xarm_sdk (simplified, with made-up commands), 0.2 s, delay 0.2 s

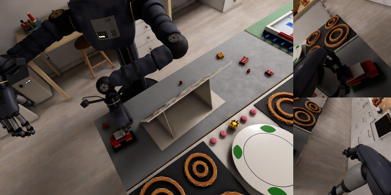R 610 -227 334, 0 0 -100, 97 25 0, 96, tips 15 -12 123, 21 106 124, 4 106 125, -13 107 122, -28 104 102. L 602 50 124, 5 -9 -99, -90 -44 -1, 16, tips 16 -25 106, 17 -67 108, 6 -45 64, -10 -42 57, -22 -41 52. Base. Camera 893 267 796, -55 -12 -83, 4 98 -17
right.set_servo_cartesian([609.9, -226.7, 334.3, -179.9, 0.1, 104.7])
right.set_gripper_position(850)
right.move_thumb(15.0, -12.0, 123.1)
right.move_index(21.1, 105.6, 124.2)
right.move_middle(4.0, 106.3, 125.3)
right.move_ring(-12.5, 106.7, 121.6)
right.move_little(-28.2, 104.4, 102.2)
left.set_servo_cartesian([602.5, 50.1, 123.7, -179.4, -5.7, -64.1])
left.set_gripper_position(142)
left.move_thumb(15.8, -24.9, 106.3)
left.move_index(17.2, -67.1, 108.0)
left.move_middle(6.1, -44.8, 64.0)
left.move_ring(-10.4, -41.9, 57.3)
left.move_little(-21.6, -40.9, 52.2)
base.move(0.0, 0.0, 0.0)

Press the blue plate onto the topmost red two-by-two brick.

right.set_servo_cartesian([609.8, -226.2, 334.5, -179.9, 0.1, 104.7])
left.set_servo_cartesian([602.4, 48.8, 120.2, -179.0, -11.0, -63.5])
left.set_gripper_position(12)
left.move_thumb(15.2, -26.7, 104.8)
left.move_index(17.6, -62.3, 106.1)
left.move_middle(6.1, -44.8, 63.9)
left.move_ring(-10.6, -42.0, 56.9)
left.move_little(-21.2, -40.9, 52.3)
